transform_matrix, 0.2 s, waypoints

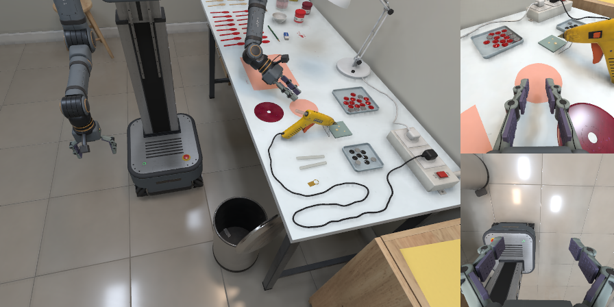R 423 -216 692, 0 0 -100, 0 -100 0, 106. L 344 559 804, 54 68 -50, 78 -63 0, 30. Camera 1167 63 1530, -61 18 -77, 23 97 5
right matrix: 1.000 0.000 -0.002 0.423 0.000 -1.000 -0.002 -0.216 -0.002 0.002 -1.000 0.692; gripper: 0.106
left matrix: 0.313 0.778 0.544 0.344 0.387 -0.628 0.676 0.559 0.868 -0.001 -0.497 0.804; gripper: 0.030

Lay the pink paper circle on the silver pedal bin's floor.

right matrix: 1.000 0.000 -0.001 0.422 0.000 -1.000 -0.001 -0.216 -0.001 0.001 -1.000 0.692
left matrix: 0.313 0.776 0.547 0.344 0.386 -0.631 0.673 0.559 0.868 0.000 -0.497 0.768
